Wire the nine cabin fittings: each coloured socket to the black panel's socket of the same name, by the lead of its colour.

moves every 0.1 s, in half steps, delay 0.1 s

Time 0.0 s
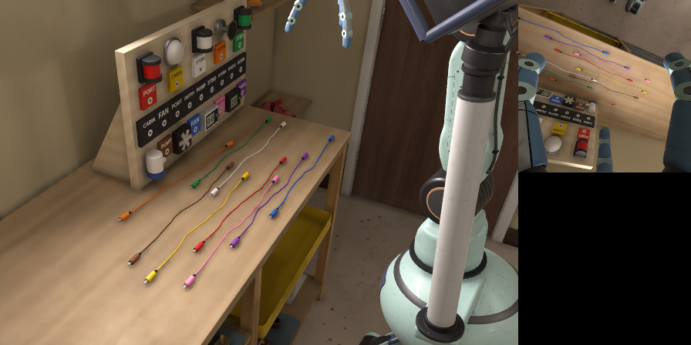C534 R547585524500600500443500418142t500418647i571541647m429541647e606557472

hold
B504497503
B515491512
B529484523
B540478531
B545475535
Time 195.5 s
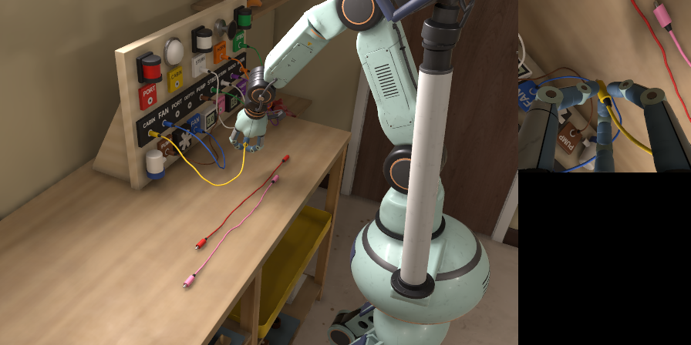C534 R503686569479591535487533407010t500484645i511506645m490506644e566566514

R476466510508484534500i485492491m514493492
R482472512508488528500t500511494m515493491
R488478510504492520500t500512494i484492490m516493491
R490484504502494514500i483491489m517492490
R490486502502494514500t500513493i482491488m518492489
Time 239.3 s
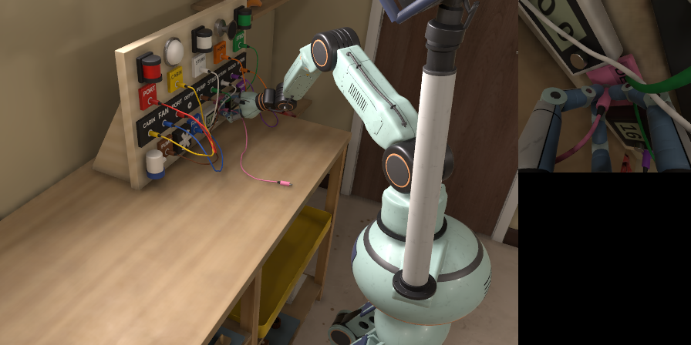C534 R483699646417541537516454587005t500491642i507509640m491492640e559612568

Rt500525482i474478476
hold
hold
R486516512
R494516508
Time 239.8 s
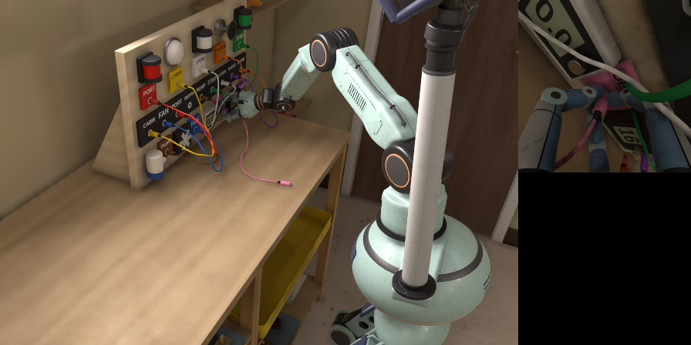C534 R482698646417541538517454587006t500492642i502510638m489490639e559612567

R502516506496500498500t500524483i477479479m533495474
R502516506t500515490i484483487m526499483
Rt500496501i502493501m507509499
Rt500482505i519501507m489519506
R498512504t500480505i523503508m486522506
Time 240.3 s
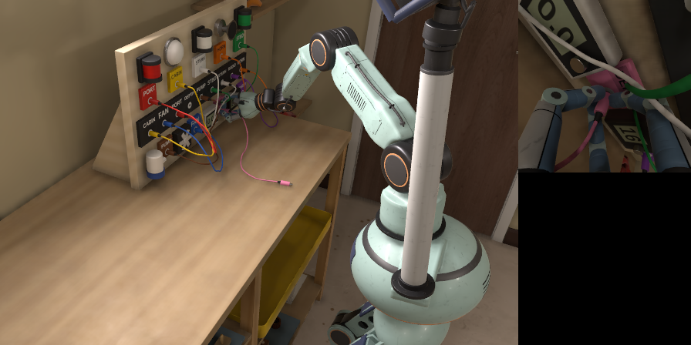C534 R483699646417541537516454587008t500492642i501513639m489491640e559612568

Rt500486503i522504507m485522505
Ri522503507m493512502
Ri523505507m499503501
Ri524505507m502499500
Ri526506507
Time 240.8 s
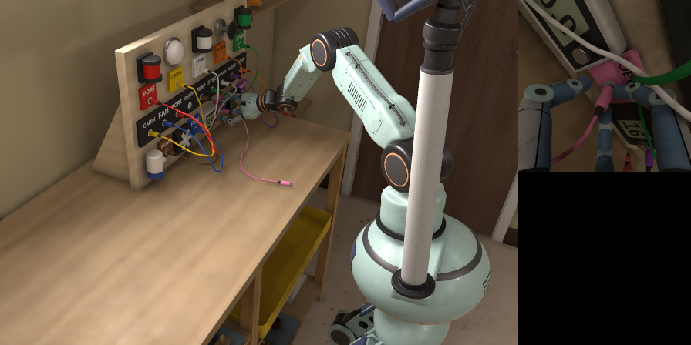C534 R484700647417542538517455588033t500473646i512513643m475515647e560612568

Ri528506507
Ri530506507
Ri532506507
Rt500498500i535507506m499501500
Ri537507506
Ri538508506
Ri539509505m499500500
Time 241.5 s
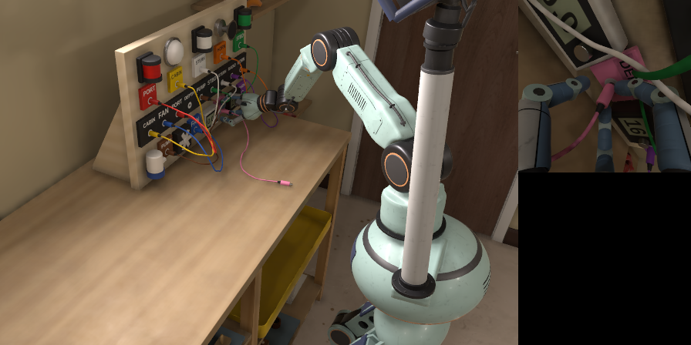C534 R485701647417542538517455588036t500471646i518512644m476515647e560612568

Ri539510505
Ri540511505
Ri541512504
Ri541513504
R486494498
R492490496i541514504
R498488496
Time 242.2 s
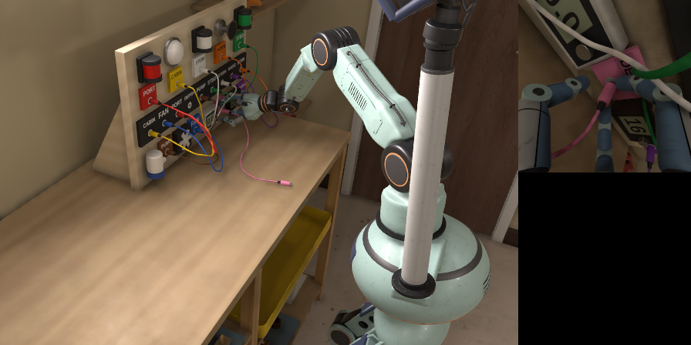C534 R486700646417542538517455588041t500471646i525510645m475515647e560612568

R500488498t500504500i515508505m505497500
R496492500i498504501
R494496502t500504500i492502500
Rt500504500i491501499m505497500
Rt500504500i493500500m505497500
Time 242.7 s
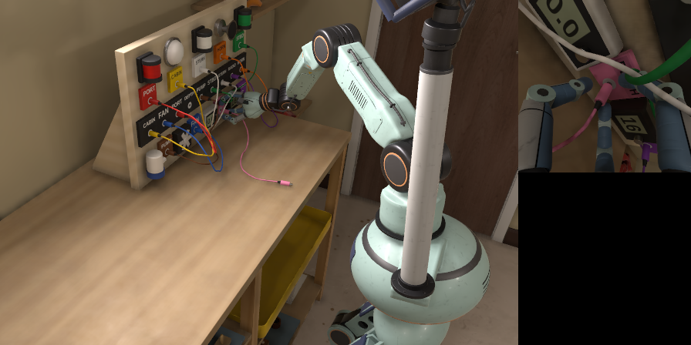C534 R486698646417542537516455588035t500475646i526512647m480512647e561610567

Rt500504500i494499500m505497500
Rt500504500i495498500m505497500
Rt500504500i495497500m505497500
Rt500504500i495497500m505497500
Rt500504500i495497500m501500499
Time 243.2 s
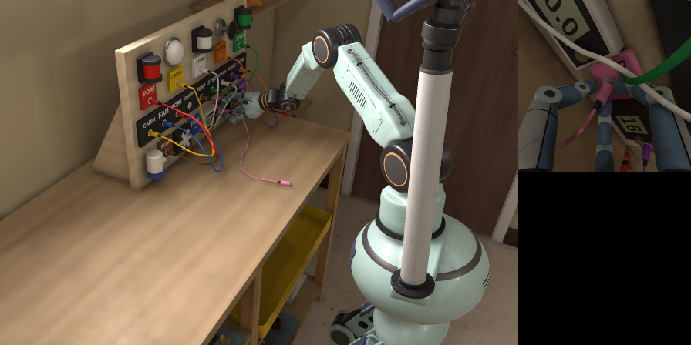C534 R486699646417542537516455588019t500482646i517510647m486508647e561610567

Rt500504500i495497500m500500499
Rt500504500i495497499
Rt500499500i495497500
Rt500506497i492495495m508495496
Rt500520489i476486482m525485483
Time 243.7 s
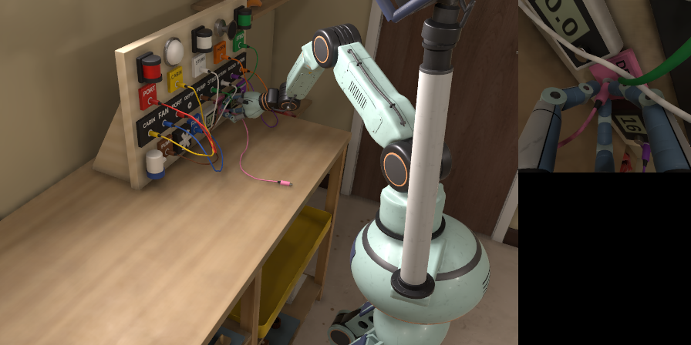C534 R486699646417542537516455588013t500485647i511507647m486508647e561610567

Rt500531479i465479466m537479467
Rt500533476i462478461m539477461
hold
Rm536476462
hold
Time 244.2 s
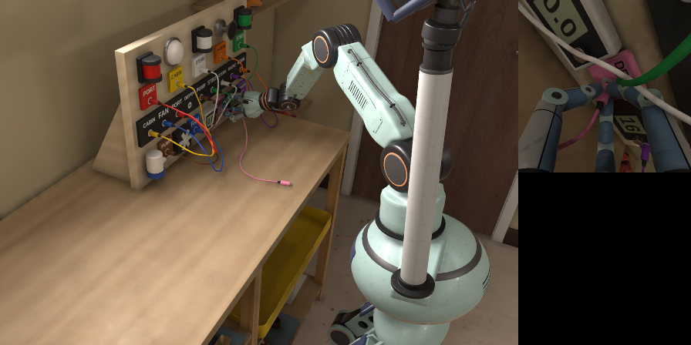C534 R486698646417542537516455588007t500489645i510505646m490508645e561610567

hold
R496504500
R492504502
R484504506
R478504508
R478504508
hold
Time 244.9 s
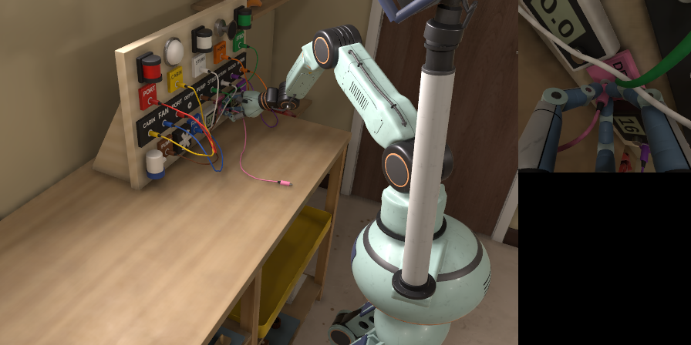C534 R485698646417542537517455588007t500489645i509504645m491508645e560610567

hold
R494508500
R506510494
R518510490
R530510484
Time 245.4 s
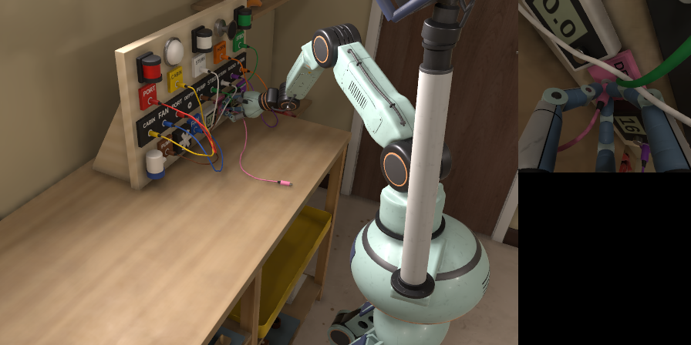C534 R486698646417541537517455588007t500489645i510505646m491509645e561610567

R534510482
R530502486t500526482i467482469m531478471
R520502490t500522486i471485476m527481478
hold
R500500500
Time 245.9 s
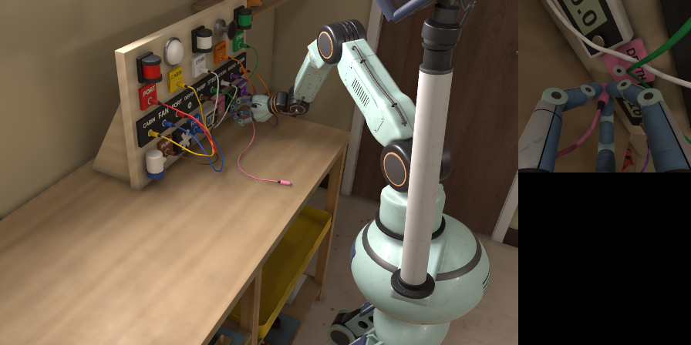C534 R493700642417542537516455588007t500489645i510504646m491509645e563607567

hold
R498500500
R492500504504504508500
R484498508506508514500
R480500508508510518500
R478498508508510518500
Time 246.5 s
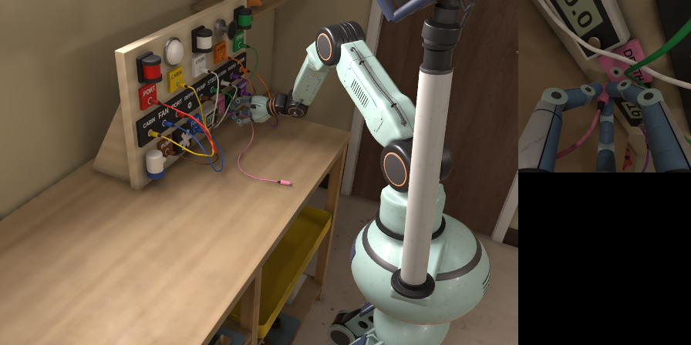C534 R492699643416537540521454586007t500489645i510504646m491509645e562608568

R482500506506506510500t500524485i469484474m529480475
R486500506t500522486i471484476m527481477
R486500506
R486500508
hold
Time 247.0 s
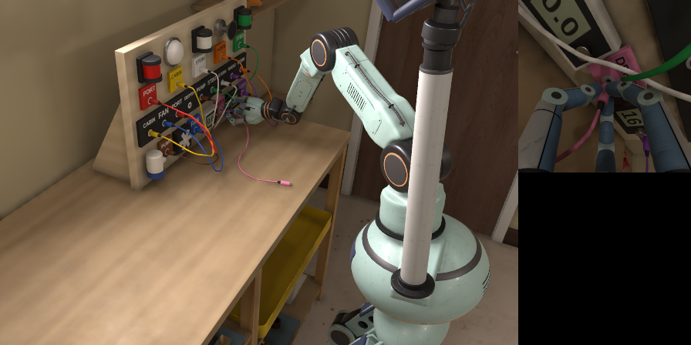C534 R487699645416529545528452583007t500488645i510504646m491509645e559612568

R496500502t500524484i469484474m528480475
Rt500527481i466482469m531478470
Rt500530478i463481464m534476465
Rt500531477i462480461m535476463
hold
